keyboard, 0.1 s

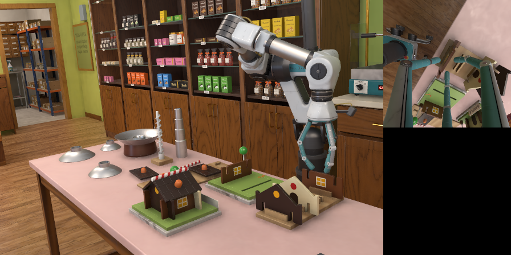R 363 402 1129, -1 100 0, -78 0 -63, 41, tips 0 -27 199, 24 13 199, -24 13 200. Base. Camera 502, -2 22 98, 100 8 0

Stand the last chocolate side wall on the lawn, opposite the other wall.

> d1 f8
